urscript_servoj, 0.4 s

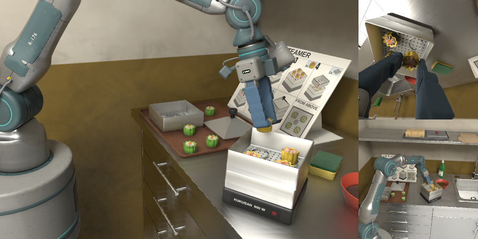R joints 33 28 82 -10 52 29, 575 -397 174, 19 -29 -94, 84 54 0, 35. Torso joints 141. Camera 84 -932 446, 41 83 -37, 90 -43 2
servoj([0.5772, 0.4887, 1.4235, -0.1813, 0.9107, 0.5095])
rq_move(155)
set_torso([0.141])

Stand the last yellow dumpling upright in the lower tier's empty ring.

servoj([0.5786, 0.5030, 1.4620, -0.1847, 0.8586, 0.5094])
rq_move(156)
